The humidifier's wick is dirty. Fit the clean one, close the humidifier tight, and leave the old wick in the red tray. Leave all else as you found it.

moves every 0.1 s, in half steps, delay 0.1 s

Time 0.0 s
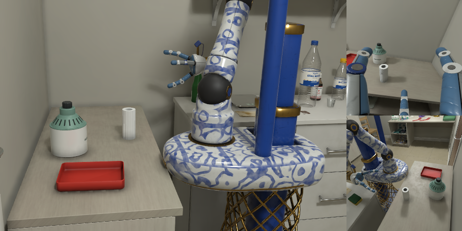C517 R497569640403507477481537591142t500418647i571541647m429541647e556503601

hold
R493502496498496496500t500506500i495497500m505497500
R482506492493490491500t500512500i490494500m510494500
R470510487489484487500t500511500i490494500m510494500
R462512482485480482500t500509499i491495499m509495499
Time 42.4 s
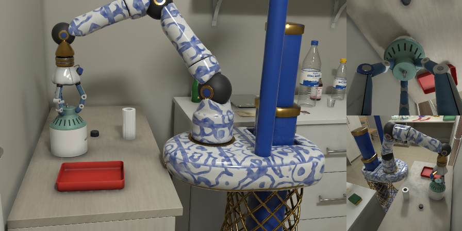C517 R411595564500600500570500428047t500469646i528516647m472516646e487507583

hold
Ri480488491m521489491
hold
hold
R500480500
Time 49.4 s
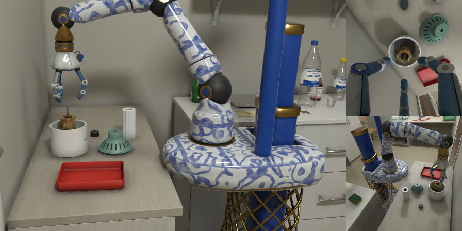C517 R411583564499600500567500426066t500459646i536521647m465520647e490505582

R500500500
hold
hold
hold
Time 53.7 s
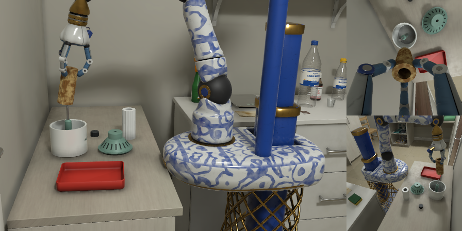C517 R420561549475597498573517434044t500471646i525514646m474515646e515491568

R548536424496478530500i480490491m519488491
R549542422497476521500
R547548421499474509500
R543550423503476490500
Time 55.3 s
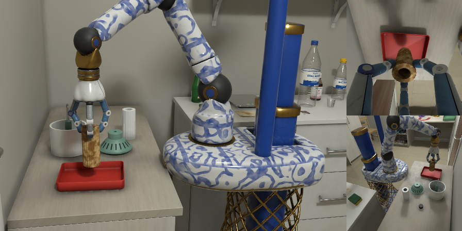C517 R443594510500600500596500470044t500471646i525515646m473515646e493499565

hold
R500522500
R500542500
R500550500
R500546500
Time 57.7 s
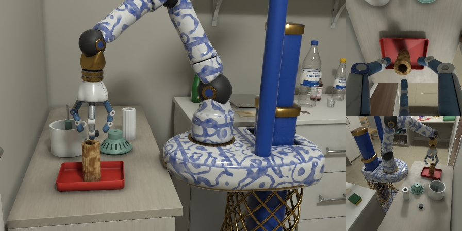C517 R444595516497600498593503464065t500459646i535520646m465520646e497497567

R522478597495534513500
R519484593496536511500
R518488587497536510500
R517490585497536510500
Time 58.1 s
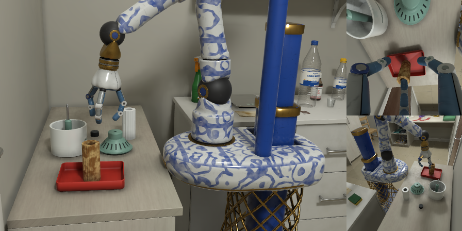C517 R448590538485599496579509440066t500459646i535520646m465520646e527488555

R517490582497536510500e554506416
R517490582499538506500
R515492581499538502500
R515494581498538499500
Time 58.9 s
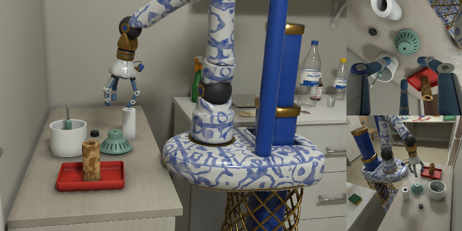C517 R454588571483599502539509408066t500459646i535520646m465520646e533489544

R515502588496534486500
R517506594498536485500
R516512598498534485500
R515518597496530486500
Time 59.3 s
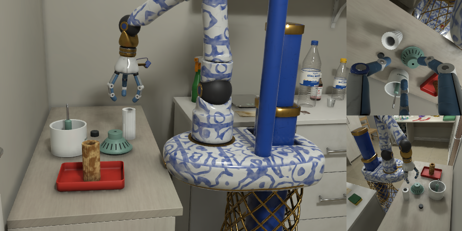C517 R457588590493600502514503401066t500459646i535520646m465520646e528488556

R512524574496522491500
R509528547497516493500
R504518521
hold
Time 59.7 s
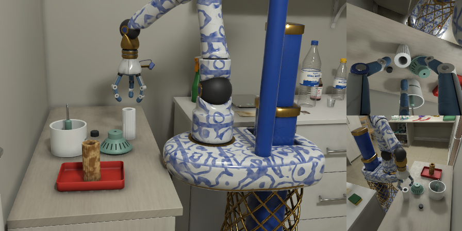C517 R460593604500600499500499400066t500459646i535520646m465520646e524490573

hold
R498500499
hold
hold
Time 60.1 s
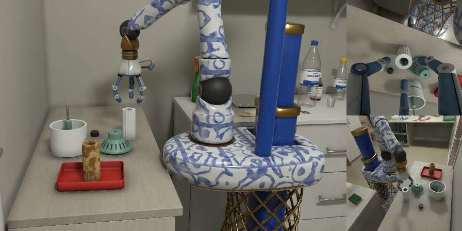C517 R460594604500600500500500400066t500459646i535520646m465520646e524490574

hold
hold
R497516501t500501500i498499500m501499500
R495534501t500506499i492496499m507496499
R495548501t500501500i498499500m502499500
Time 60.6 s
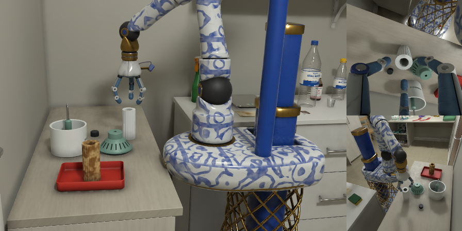C517 R459596604500600500500500400064t500460646i534520646m466520646e524490575

R497552501t500506499i492496498m508496498
R498546499t500499501i503502501m498502501e489512535
R500534500m497502501e491510527
R500516500502500501500e496504511
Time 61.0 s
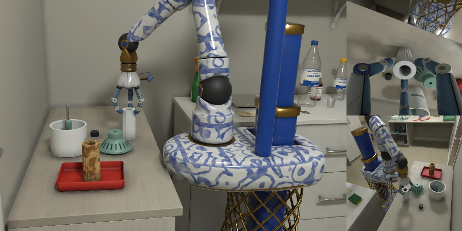C517 R459606604500600499500499400056t500463646i531518646m470518646e520493583

Ri502501500
R500500500
hold
Rt500503500i497498500m502499500
Rt500506500i496497500m504497500
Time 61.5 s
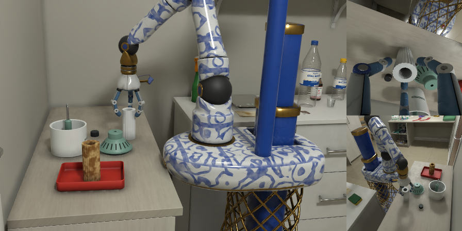C517 R459607604500600500500500400061t500462647i534520647m467519646e520493585

Ri496497500
Rt500506500i496497500m504498500
Rt500506500i496498500m504498500
Rt500506500i495498500m504498500
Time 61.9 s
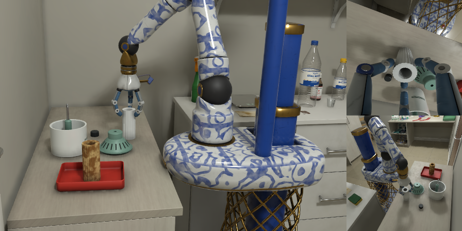C517 R459607604500600500500500400050t500468647i529517647m471517646e520493585

Rt500501500i499500500m504498500
Rt500506498i492495498m507496498
Rt500512495i485491494m515491494
Rt500518493i478487490m521488491
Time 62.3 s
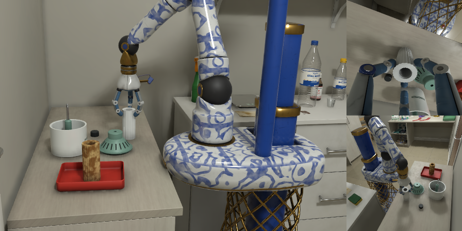C517 R459607604500600500500500400046t500471647i528516647m473516647e520493585

Rm520488491
Rt500516494i480488491
hold
Rm520489491
hold
R500496500
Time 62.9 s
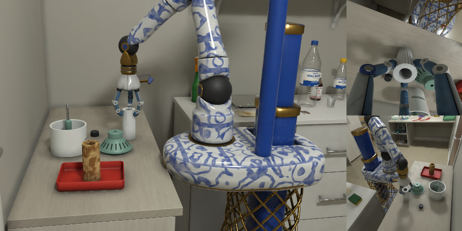C517 R459607604500600500500500400043t500473646i526515646m474515646e520493585

R499478497
R494454494500498500500
R481434482500494500500
R463424469500490500500
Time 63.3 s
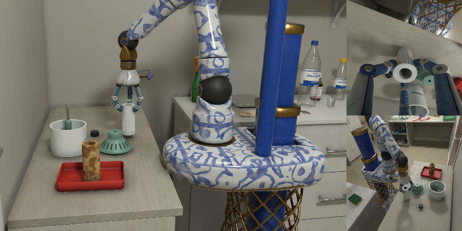C517 R458601603500600500501500400043t500473646i526515646m474515646e521492582

R450422459500486500500
R443424455498482499500
R441428451498480499500
R437430449498478499500
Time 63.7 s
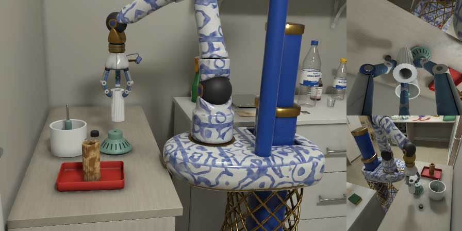C517 R448585595500600500512500401043t500473646i526515646m474515646e521491576

R437432446500478500500
R437436446500478500500
R433438444500478500500
R430440445498478499500
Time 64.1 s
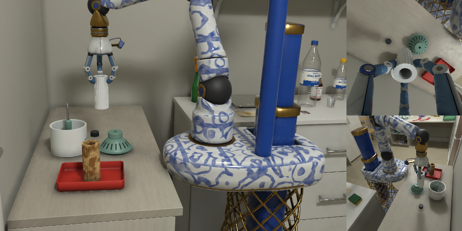C517 R433569582500600501529501404043t500473646i526515646m474515646e513493579

R427444443498478499500
R428450441499480502500
R429464439499484502500
R435480445500488500500
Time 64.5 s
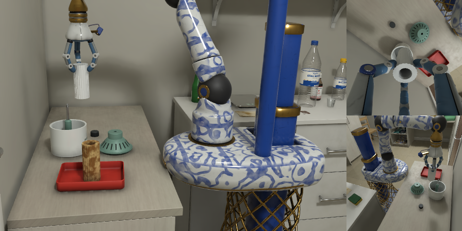C517 R420559571500600500541500409043t500473646i526515646m474515646e503498582

R451506461500490500500
R473522479499494502500e474518505
R491518492e490508508
hold
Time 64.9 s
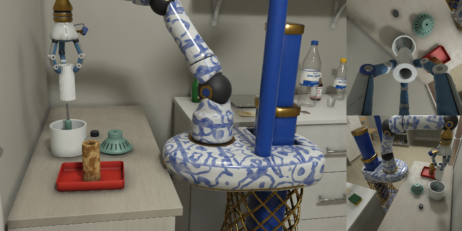C517 R411561564501600500547500412043t500473646i526515646m474515646e491504581

hold
hold
Rt500515494i481487491m521490491
hold
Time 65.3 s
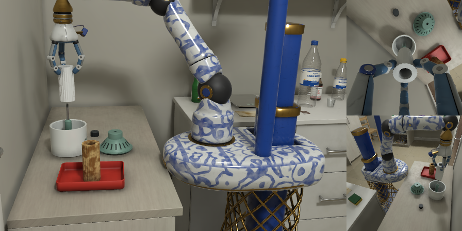C517 R411561564500600500547500412043t500473646i526515646m474515646e491504582

hold
R498520503
R499542506
R500564504
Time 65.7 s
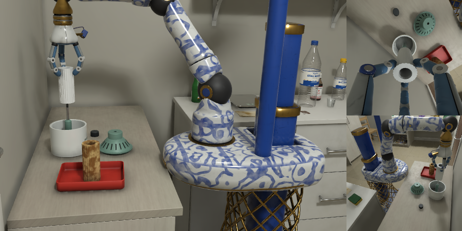C517 R411564564500600500547500412042t500473646i527515646m475516646e491504582

R501572503
R500566500
R500552500
R500542500i479488491m519488491
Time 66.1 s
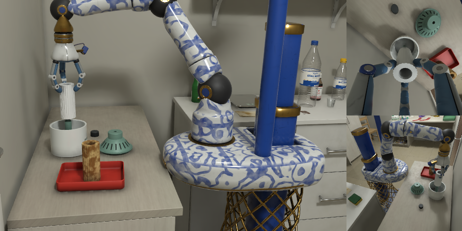C517 R411579565500600500547500412043t500473646i527515646m475516646e490506584

R500538500
R500544500
R500552500
R500562500
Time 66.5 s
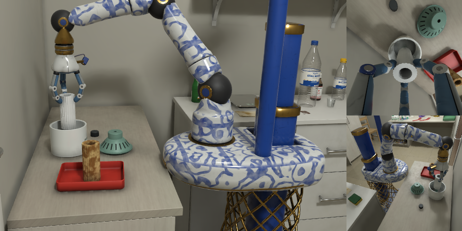C517 R411587565500600500547500412042t500473646i526515646m474515646e489507585

R500566500
R500562500
R500552500e486518512
R501536503
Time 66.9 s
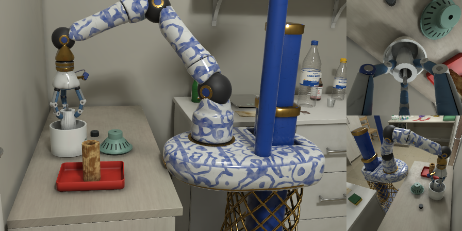C517 R411600565500600500547500412042t500473646i526515646m474515646e485510587

R501524503
R500512500
R500504500
hold
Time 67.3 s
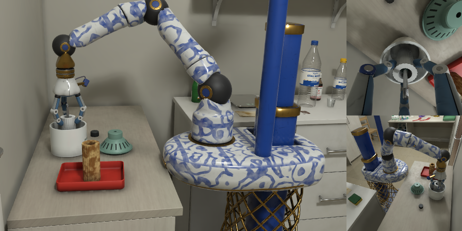C517 R411605565500600500547500412042t500473646i526515646m474515646e484512588

hold
R500500500500498500500t500508497i490494496m510494496
Rt500501500i499500500m501500500
Rt500499500i501500500m499500500
Rt500499500i501500500m499501500
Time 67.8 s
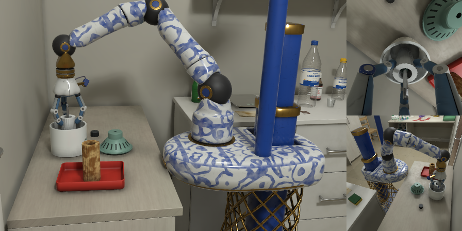C517 R411605565500600500548500412046t500471647i528516647m472516646e484512589

R500500500t500498500i501500500m499501500
R500498500t500498500i502501500m498501500
Rt500490500i507504500m493504500
R500492500t500490500i508505500m492504500
R500470500i505503500m495503500
R500444500
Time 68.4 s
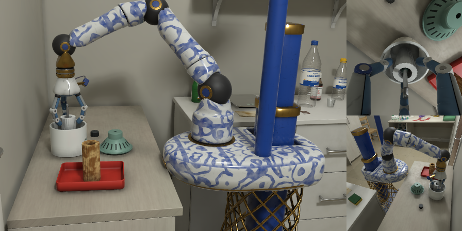C517 R411604565500600500548500412061t500462647i534519647m467519647e484512588

R500424500
R503416499
R515426502502500508500
R532450505502500520500
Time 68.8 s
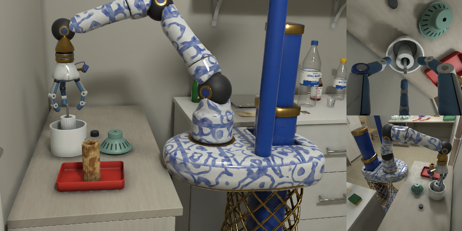C517 R411590565500600500547500412066t500459647i535520647m465520646e488508586

R550476509502502529500
R561498511501504533500
R568516510502504536500
R576528510503504534500
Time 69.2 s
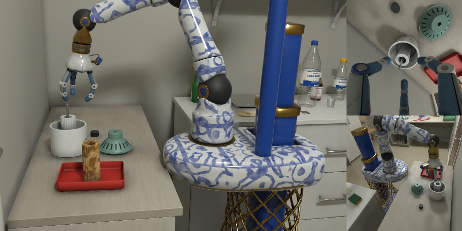C517 R420583567481598501545510411066t500459647i535520647m465520646e508495581

R582540514502506520500
R583548517500508500500
R574548516496508479500
R560542512494506466500e484506563
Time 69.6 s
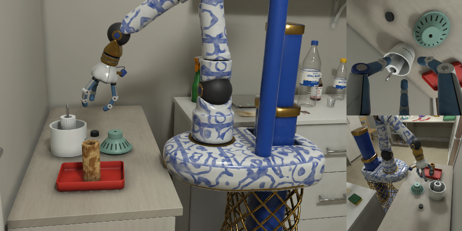C517 R436591569466594504539518410066t500459647i535520647m465520646e526488560

R550544513496506460500e466514601
R541546513496504463500e455522596
R529546506497502470500
R519540504497502477500
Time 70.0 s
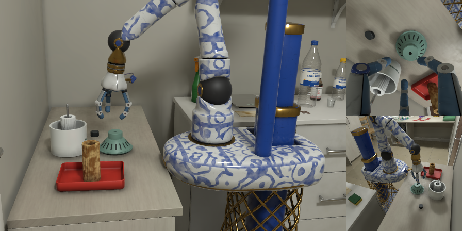C517 R449602572492600501539504408066t500459647i535520647m465520646e518492578

R510524503498502487500
R502508501
hold
hold
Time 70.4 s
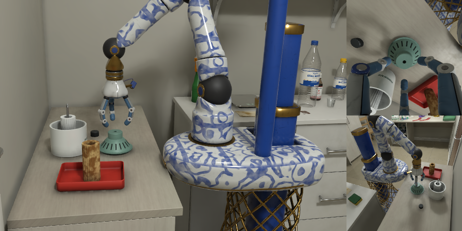C517 R451607572500600500538500407066t500459647i535520647m465520646e514494582

hold
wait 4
R500514500t500502500i497498500m502499500
R500530500t500506499i493496499m507496499
R501542498t500502500i498499500m502499500
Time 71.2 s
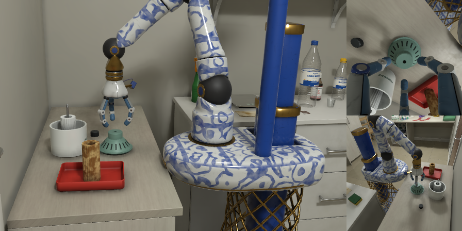C517 R451607572500600500538500407065t500460647i535520647m465520646e514494583

R501546498t500499500i501501500m499500500
R500542500
R500532500i502501500
R500516500
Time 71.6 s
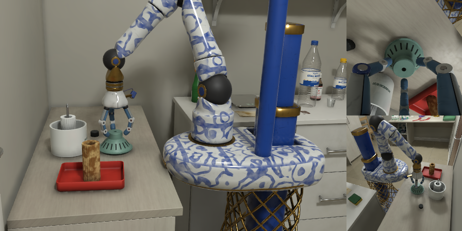C517 R451617572500600500538500407061t500461646i533519647m467519646e508498587

hold
hold
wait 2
Rt500503500i498498500m502499500
Rt500505500i496497500m504498500
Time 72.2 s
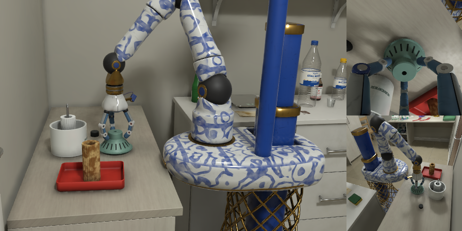C517 R451619572500600500538500407062t500461646i534520647m466519646e506498587

hold
Rt500505500i496498500m504498500
Rt500505500i496498500m504498500
Rt500505500i496498500m504498500
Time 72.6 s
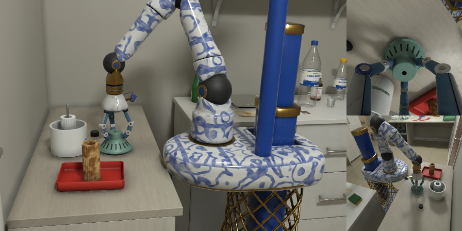C517 R451619572500600500538500407052t500466646i530517647m470517646e506498587

Rt500500501i496498500m504498500
Rt500503499i495497499m504498499
Rt500510496i488493495m512493495
Rt500517494i481489492m519489492
Rt500517493i479488490m520488491
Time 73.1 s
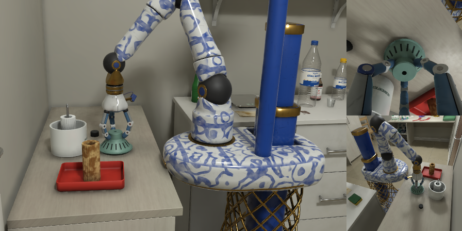C517 R451619572500600500538500407046t500469646i527515647m473516646e506498587

Rt500516494
hold
hold
R500474500
R498448499
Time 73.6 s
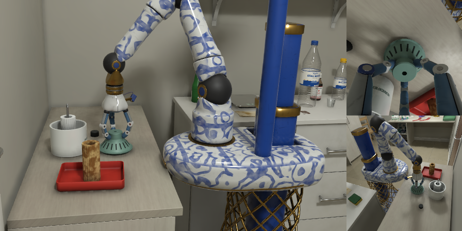C517 R451619572500600500538500407045t500471646i526515646m473516646e506498587

R497420498
R492404498
R483396497
R475396495498502499500
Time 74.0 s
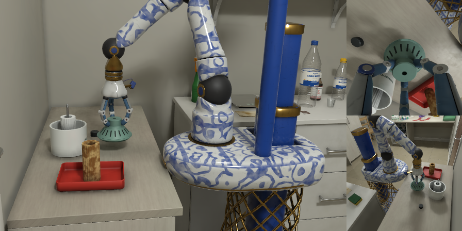C517 R450604572500600501538501407045t500471646i526515646m473516646e515493580

R465398493
R455402490e496502502
R442412489500502500500e474512529
R431420487e453520540
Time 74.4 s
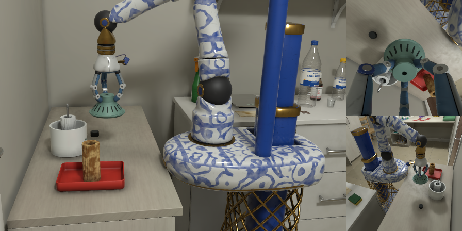C517 R443582570500600500537500407045t500471646i526515646m473516646e519491575

R419434484500502500500e431530543
R406450482498502499500e410540538
R401476483e400548527
R406500482500502500500e403552515
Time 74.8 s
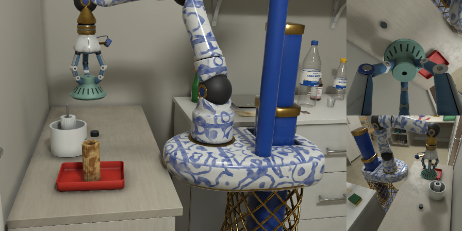C517 R426568567500600500536500407045t500471646i526515646m473516646e506497583

R432522485
R458532492
R483522497
hold
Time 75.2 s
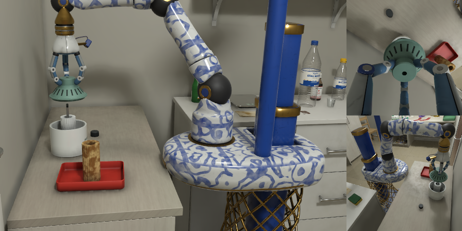C517 R412572564501600500535499406045t500471646i526515646m473516646e490506585

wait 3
R500500500
hold
hold
R501520503
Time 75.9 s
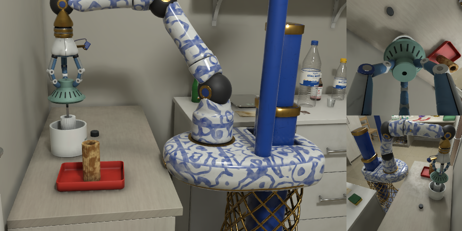C517 R411572564500600500535500406045t500471646i526515646m473516646e490506585

R501540503
R501554503
R499554502
R499546502
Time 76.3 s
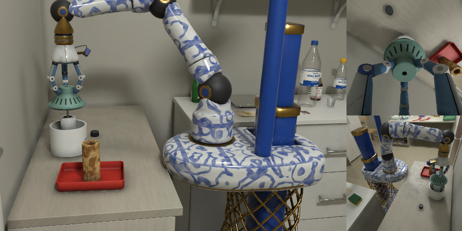C517 R411579564500600500535500406045t500471646i526515646m473516646e489507586

R500536500
R501530498
R500530500
R500532500
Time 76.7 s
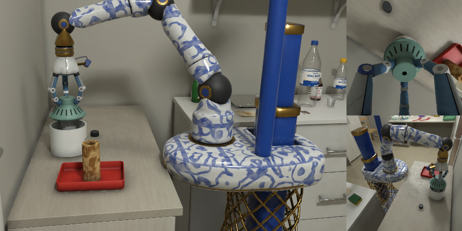C517 R411589564500600500535500406045t500471646i526515646m473516646e488509587

R500532500
R500526500
R500520500
hold
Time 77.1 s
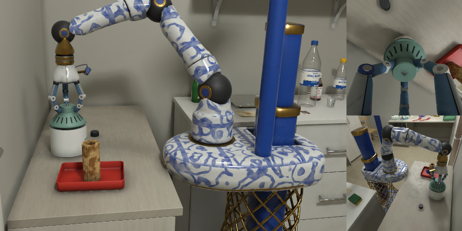C517 R411594564500600500535500406045t500471646i526515646m473516646e486510588

R500502500
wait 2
Rt500508498i490494497m510493497
R500500500500498500500t500501500i499500500m501500500
Rt500499500i501500500m499500500
